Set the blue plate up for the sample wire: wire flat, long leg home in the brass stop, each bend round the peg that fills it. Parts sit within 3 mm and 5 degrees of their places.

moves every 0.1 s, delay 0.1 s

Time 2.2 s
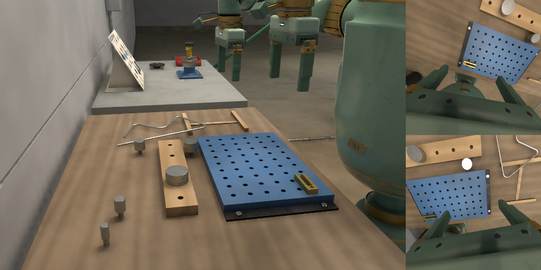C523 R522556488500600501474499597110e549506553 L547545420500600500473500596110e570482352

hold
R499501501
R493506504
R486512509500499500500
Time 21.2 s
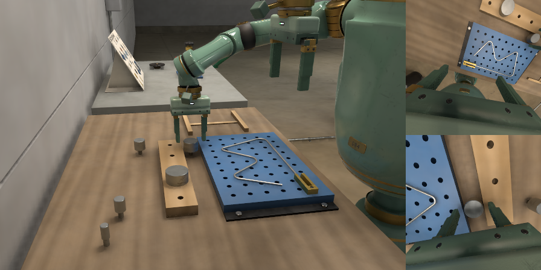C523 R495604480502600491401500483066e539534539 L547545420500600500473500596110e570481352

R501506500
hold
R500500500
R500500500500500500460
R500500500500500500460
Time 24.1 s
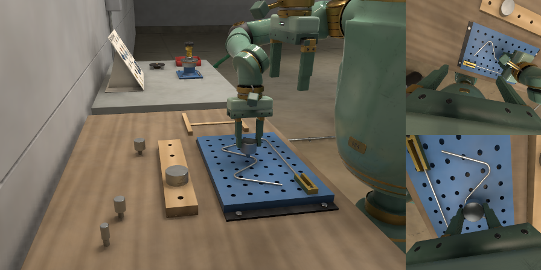C523 R534596456502600491401500483043e535533533 L547545420500600500473500596110e570481352

R500512501
R500511500
R501510500
R500510501
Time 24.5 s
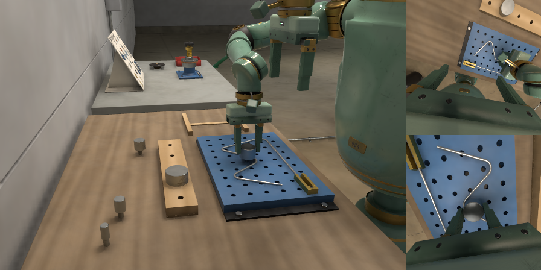C523 R534601457502600491402500483043e536535532 L547545420500600500473500596110e570481352

hold
R501501500
hold
hold
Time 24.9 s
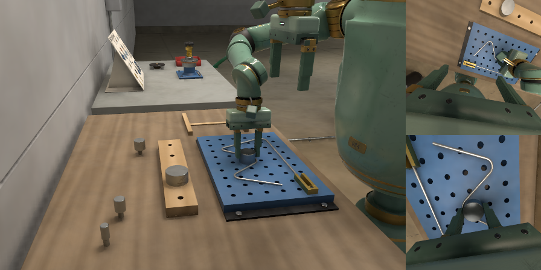C523 R534604457502600491402500483043e537537532 L547545420500600500473500596110e570481352

R500500500500500500515
R500500500500500500513
hold
hold
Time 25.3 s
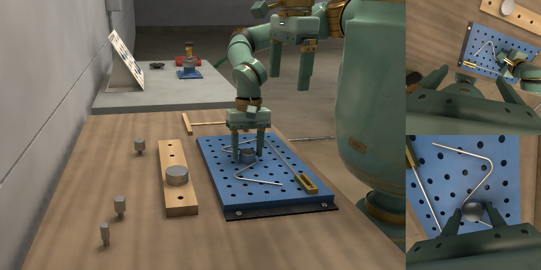C523 R534604457502600491402500483056e537537532 L547545420500600500473500596110e570481352

R501495500
R501486500
R500479500
R500477500
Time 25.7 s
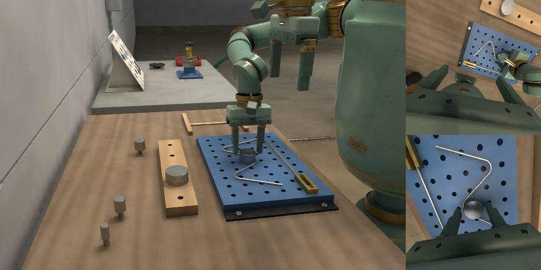C523 R534601457502600491401500483056e536536533 L547545420500600500473500596110e570481352

R501482500
R501491500
hold
hold
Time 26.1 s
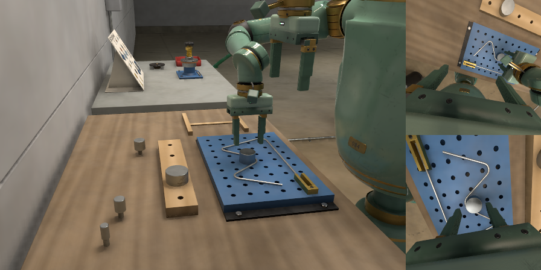C523 R534595457501600491402500483056e535532533 L547545420500600500473500596110e570481352

B500501501
B501506510
B502515526
B503524543
B504531556
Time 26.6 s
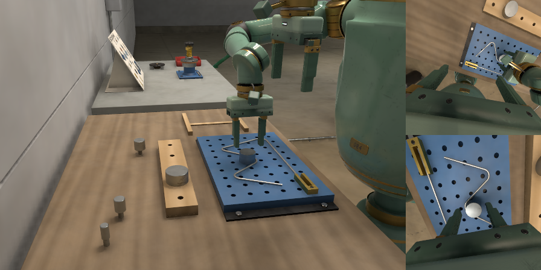C523 R534595448502600490403500478056e530532520 L549544412500600500468500595110e578481342

B504534562
B504534561
B503530553
B503523540
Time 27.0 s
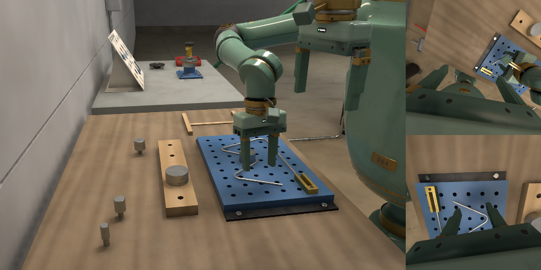C523 R537595416504600492408500461056e521532487 L559545383500600500452500588110e598481320

B502513523
hold
hold
hold
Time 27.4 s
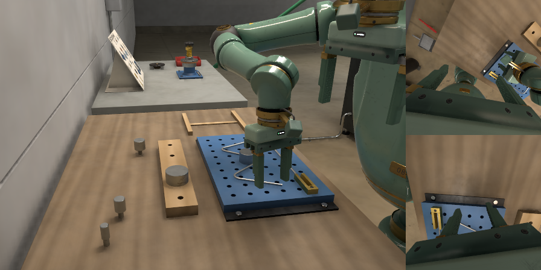C523 R540595406504600492410500455056e519532479 L563545374500600500447500585110e604481316

hold
hold
hold
hold
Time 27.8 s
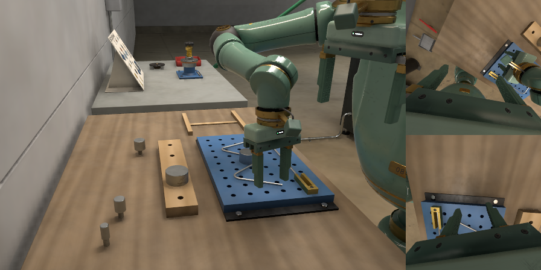C523 R540595406504600492410500456056e519532479 L563545374500600500447500585110e604481316

hold
hold
R499500500500501500490
R489500500499503500500
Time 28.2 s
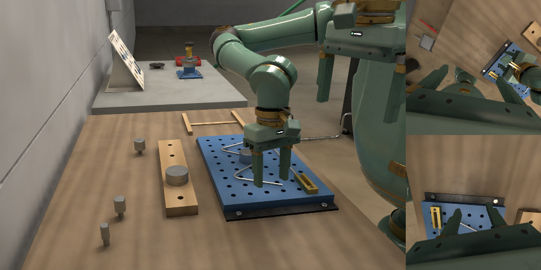C523 R540595406504600492410500456056e519532480 L563545375500600500447500585110e604481316

R477499499497506499500
R462499498496511498500
R451499497495514498500
R445499497494516498500
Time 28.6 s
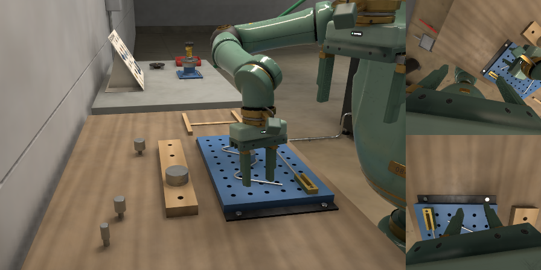C523 R527595405505599487406500467046e520531484 L563544375500600500447500585110e604481316

R443499497493516499500
R442499497493516500500
R443499497493516500500
R443499496493517500500
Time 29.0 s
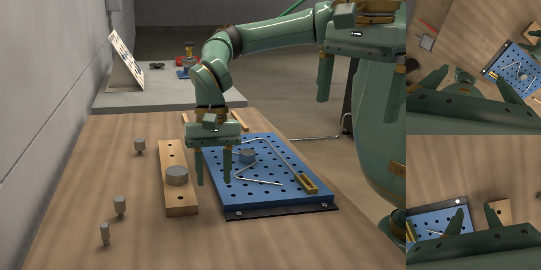C523 R506595404503598478401500487046e521532486 L563545375500600500447500585110e604481316

R442499497493517501500
R443499497494516501500
R443499497494516501500
R445499496494516502500
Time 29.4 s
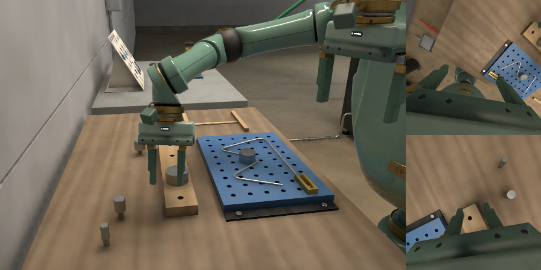C523 R478594403497595468401501514046e520534479 L563544375500600500447500585110e604481316

R450501497494514503500
R465505498496510503500
R482509499498506502500
R493506500
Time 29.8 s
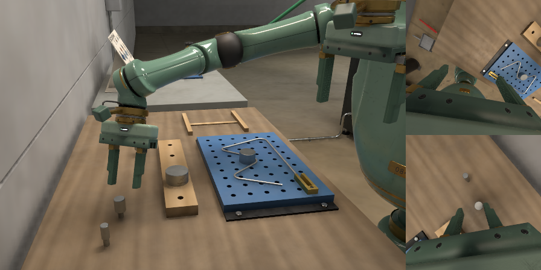C523 R460596403488592463405500531046e519536471 L563545375500600500447500585110e604481316

hold
hold
hold
R501505499
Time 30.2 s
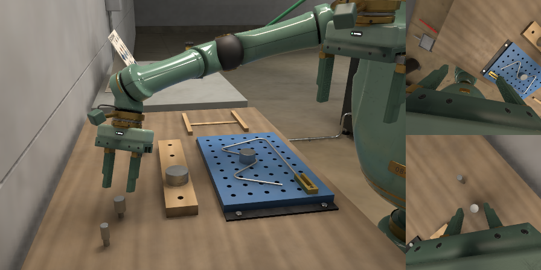C523 R459597403487592463405500532046e519536470 L563545375500600500447500585110e604481316

R500512498
R500516498
R500516499
R500514500
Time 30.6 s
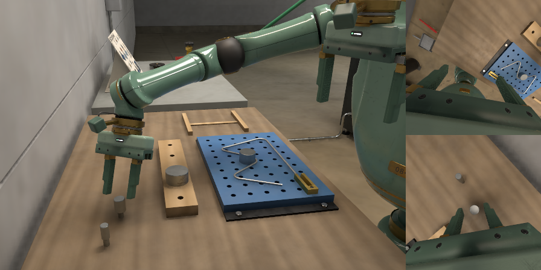C523 R459602402487592463405500532046e520538469 L563545375500600500447500585110e604481316

R501512500
R500506500
R500501500
hold
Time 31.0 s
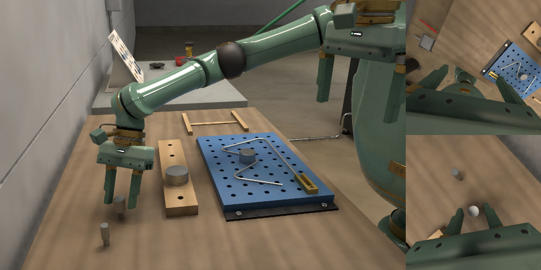C523 R459607402487592463405500532046e520541467 L563545375500600500447500585110e604481316

R501499500500500500460
R500499500500500500460
R500499500500500500475
hold
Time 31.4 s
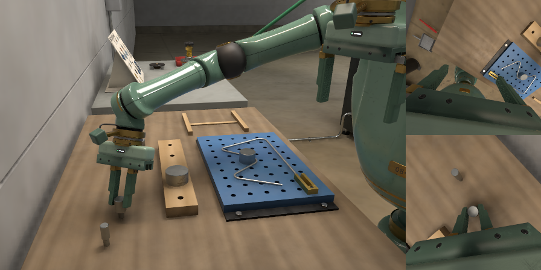C523 R459607402487592463405500532023e520540467 L563545375500600500447500585110e604481316

R501498500
R501489500
R501478500e496487508
R503467501500499500500
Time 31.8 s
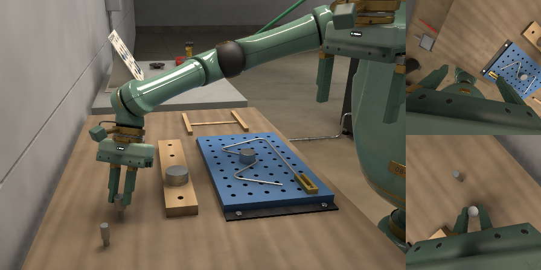C523 R459602402487592463405499532023e520538468 L563545375500600500447500585110e604481316

R508463503500497500500
R516472508500494500500
R525486513500492500500
R536496518500488499500
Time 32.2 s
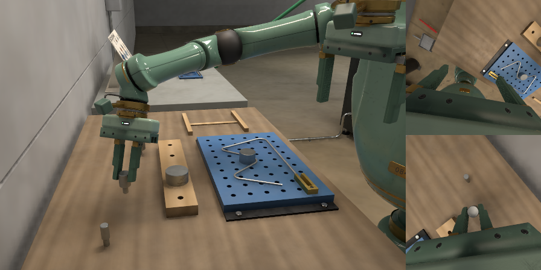C523 R465591405489592462403499525023e519533478 L563545375500600500447500585110e604481316

R545501522500485499500
R550503524500484499500
R551503525500483499500
R550503525500483499500
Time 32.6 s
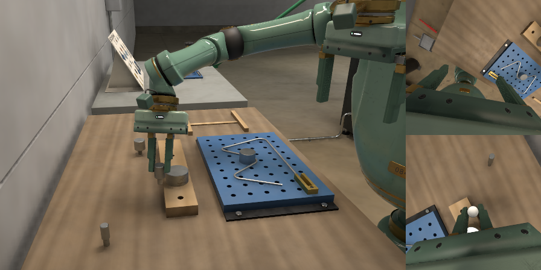C523 R485592414498592461400499503023e525533496 L563545375500600500447500585110e604481316

R550503525500483499500
R551503525500483499500e516490531
R551504525500483499500
R550503525500483499500
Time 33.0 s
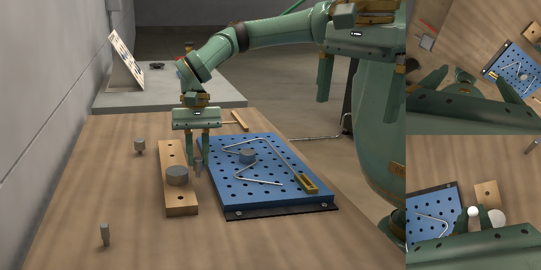C523 R504593423507592461402500482023e530530507 L563544375500600500447500585110e604481316

R550504525500483499500
R545503523500485499500
R538503519500488499500
R524505512500492500500
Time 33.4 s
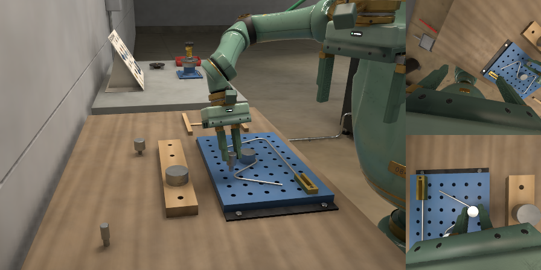C523 R525595434517592464409500459023e539525519 L563545375500600500447500585110e604481316

R512507505500496500500
R504505502
hold
hold
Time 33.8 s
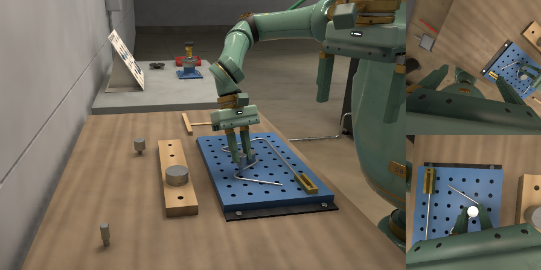C523 R528597435518592465410500456023e540525520 L563545375500600500447500585110e604481316

hold
R500505499501500499500
R500510498
R501512499501500499500
R501511500
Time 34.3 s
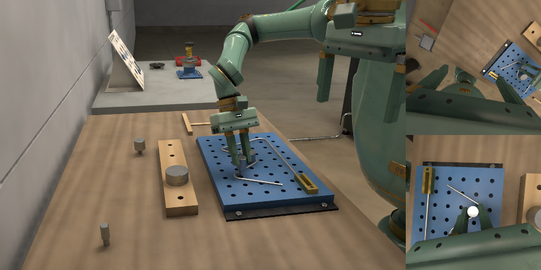C523 R528599435519592465410502456023e539527519 L563545375500600500447500585110e604481316

R500511500
R500510500
R500506500
hold
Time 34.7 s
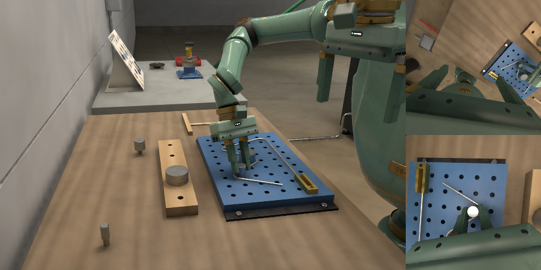C523 R528604435519592466410502456023e539529518 L563544375500600500447500585110e604481316

hold
R501501501500500500514
R501501501500500500513
R500500500
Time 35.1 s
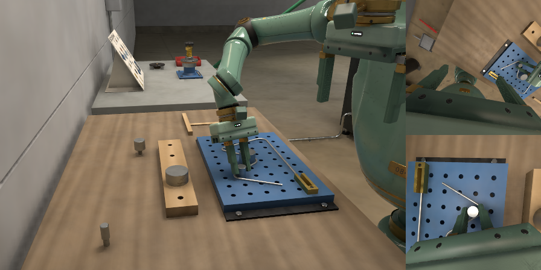C523 R528605435519592466410502456036e539529518 L563545375500600500447500585110e604481316

hold
R500493500
R501482500
R497473496500501500500
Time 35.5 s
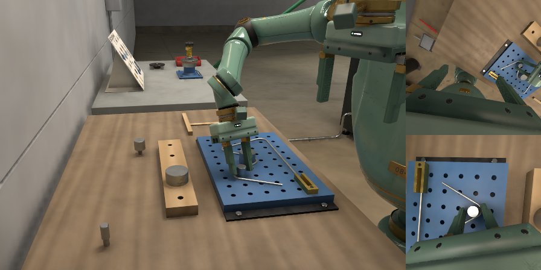C523 R528603435519592466410502455036e539527518 L563545375500600500447500585110e604481316

R490469491500504500500
R479473482499509500505
R467485472499514499500
R459496466499518499497e479509472
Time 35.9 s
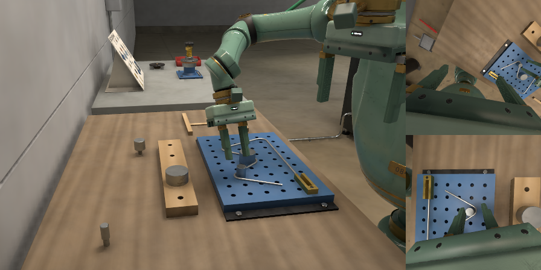C523 R521591429516592463407502464041e535528514 L563544375500600500447500585110e604481316

R456501464499519500500
R456502464499520501500
R456503464498520501500
R455503464498520501500
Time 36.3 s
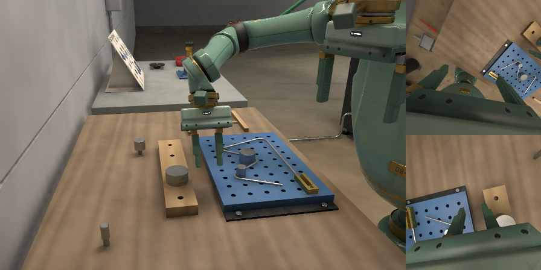C523 R505592416507591460401502488038e529531504 L563545375500600500447500585110e604481316

R455504464499520501500
R455504464499519502500
R455504465498519502500
R455503465498520502500
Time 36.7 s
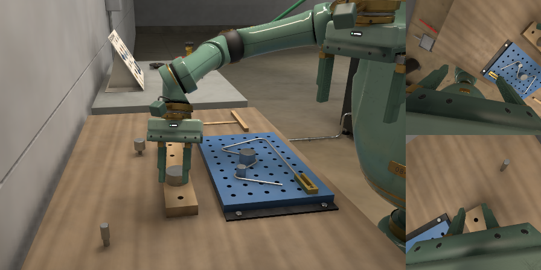C523 R483594399493590458402501520038e521536482 L563545375500600500447500585110e604481316

R455503465499520502500
R458503467499519502500
R461503470499518502500
R469504477499514502500
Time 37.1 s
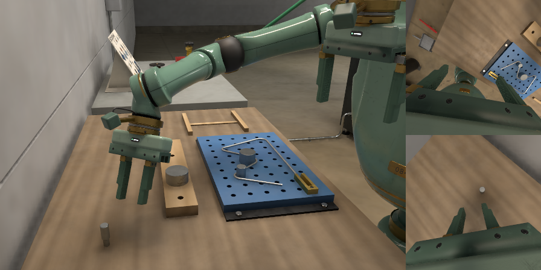C523 R464595385480590460411501546038e519537460 L563545375500600500447500585110e604481316

R481505486500509502500
R491506495
R497503499
hold
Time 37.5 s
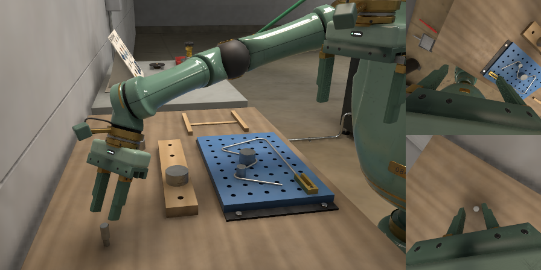C523 R457597379475589463417500555038e520537451 L563545375500600500447500585110e604481316

hold
R500499501500503501500
R500498501500506500500
R500496501499508500500
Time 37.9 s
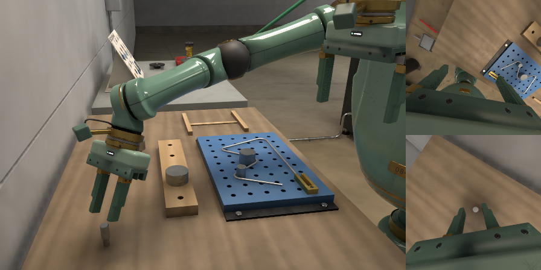C523 R457597379473589463418499557038e520537452 L563545375500600500447500585110e604481316

R500496501499508501500
R500499501500506501500
R500503501500503500500
hold
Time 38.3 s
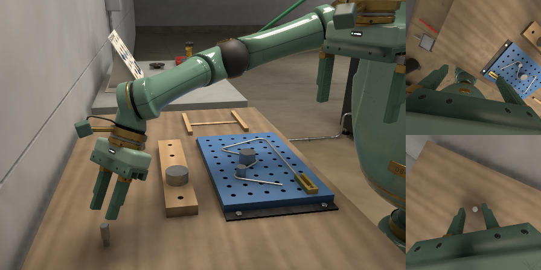C523 R457596380469589466424499565038e520537453 L563545375500600500447500585110e604481316

hold
hold
R500505499
R500512499
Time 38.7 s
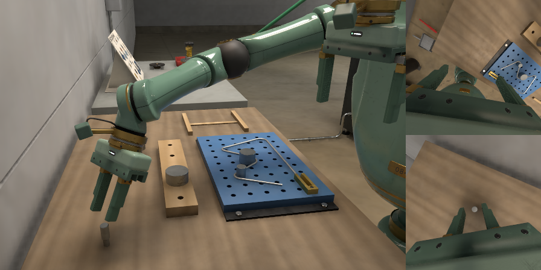C523 R457597380469589466425499566038e520538452 L563545375500600500447500585110e604481316

R500516500501500500500
R499516500
R500514500
R501511501e501503496
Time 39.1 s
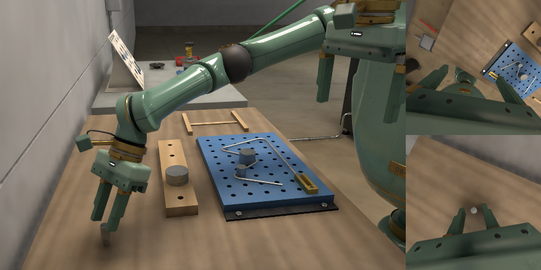C523 R456603380469589466425499566038e521540450 L563545375500600500447500585110e604481316

R501506501e500499498
R500501500e500499498
Re500500499
R501500500500500499462
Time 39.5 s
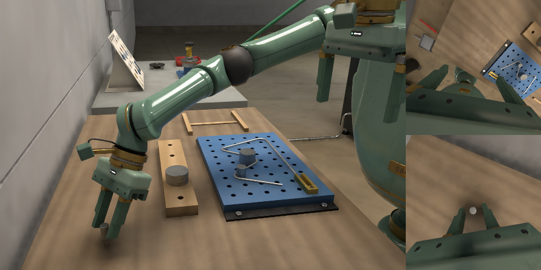C523 R456606380469589466425499566038e522540449 L563544375500600500447500585110e604481316

hold
hold
hold
R500497500
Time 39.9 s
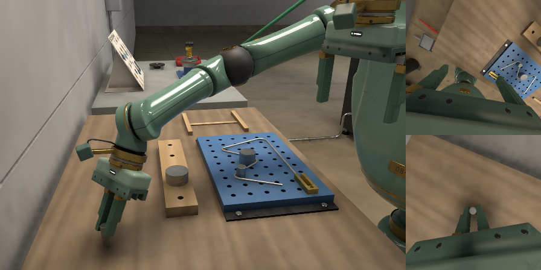C523 R456607380470589466425499566015e522540448 L563545375500600500447500585110e604481316

R500489500
R501478501
R503466503500499500500
R505459508500498500500
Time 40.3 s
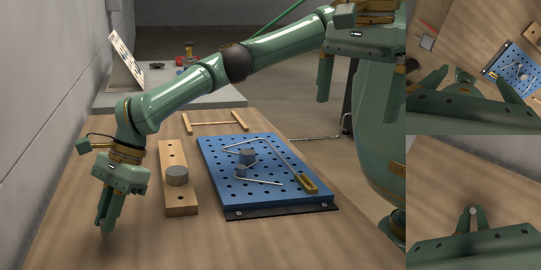C523 R456602380470589466425499566015e521539450 L563545375500600500447500585110e604481316

R512464518500496500500
R519474528500494500500
R525487538500493500500
R529496543500492499500e504495557
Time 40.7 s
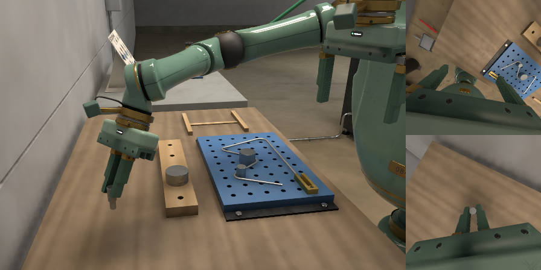C523 R462587388471589464421498561015e518533471 L563545375500600500447500585110e604481316

R531501545500491499500e509495557
R531502546500490499500e513495554
R531502546500490499500
R531502546500491499500
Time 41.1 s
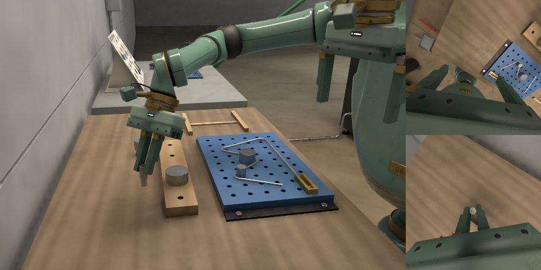C523 R476587407476589461414499550015e524530495 L563544375500600500447500585110e604481316

R531502546500491499500
R531502545500490499500
R531502546500490500500
R531502546501491500500
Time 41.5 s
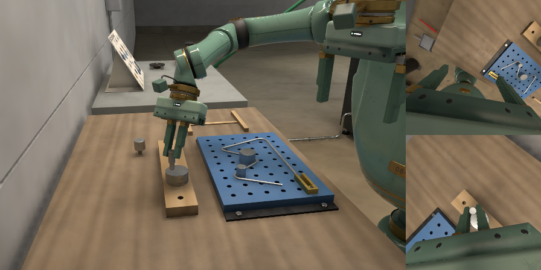C523 R487588424481589458408499540015e532527509 L563545375500600500447500585110e604481316

R531502546501491499500
R531502546500491499500
R531502547500491499500
R531502546500490500500
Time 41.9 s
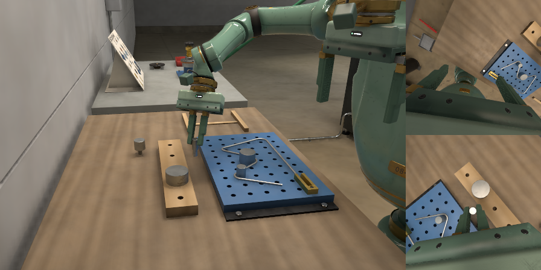C523 R502589446488589456403499526015e549516528 L563545375500600500447500585110e604481316

R531502546500490500500
R530502546500491499500e538479519
R527505542500492500500
R524509536500493500500
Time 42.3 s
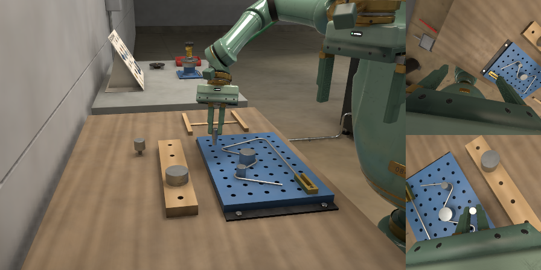C523 R515590465494589455401500513015e565507536 L563545375500600500447500585110e604482316

R516514525501495500500
R508516513
R503511504
R501504501
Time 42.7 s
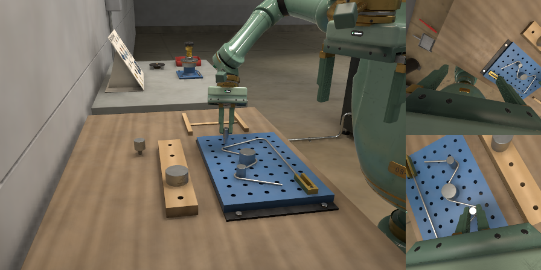C523 R521596474497589455400500507015e568506537 L563544375500600500447500585110e604481316

hold
hold
R501505501
R502510501
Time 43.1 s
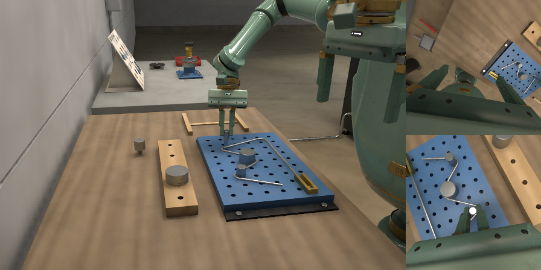C523 R521596474497589455400500507015e568506537 L563544375500600500447500585110e604481316

R501513500
R500512500
R501512500
R501511501
